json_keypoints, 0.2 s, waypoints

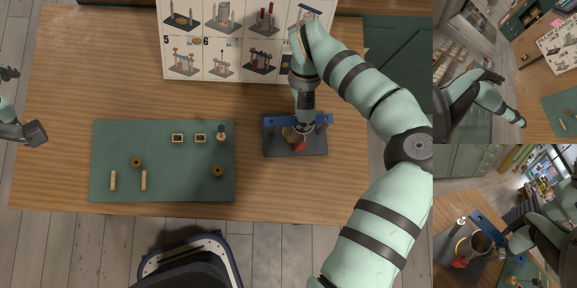R 392 -430 1022, 0 1 -100, -96 29 0, 8, tips 12 25 104, 13 54 105, 6 37 53. L 467 29 1350, 0 0 -100, -100 0 0, 81, tips 13 10 103, 18 -89 104, 3 -90 105. Base. Camera 226 -174 1829, 21 -7 -98, -32 -95 0
{"right": {"points": [391.2, -430.7, 1141.8, 405.3, -433.8, 1021.9, 378.3, -425.5, 1021.8], "thumb": [12.2, 24.6, 103.9], "index": [13.1, 53.6, 104.7], "middle": [5.8, 37.1, 53.5]}, "left": {"points": [467.1, 29.7, 1469.9, 416.8, 29.3, 1349.9, 517.4, 29.5, 1350.0], "thumb": [12.7, 10.3, 103.3], "index": [17.8, -89.0, 104.3], "middle": [3.4, -89.5, 105.2]}, "base": [0.0, 0.0, 0.000]}

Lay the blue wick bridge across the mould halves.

{"right": {"points": [390.7, -451.5, 1132.9, 400.9, -454.4, 1013.0, 381.8, -448.6, 1012.9], "thumb": [13.7, 39.8, 99.3], "index": [15.3, 38.9, 99.8], "middle": [5.7, 37.1, 53.4]}, "left": {"points": [467.2, 30.2, 1469.9, 416.8, 30.3, 1350.0, 517.4, 30.3, 1349.9]}, "base": [0.9, 0.0, 0.000]}
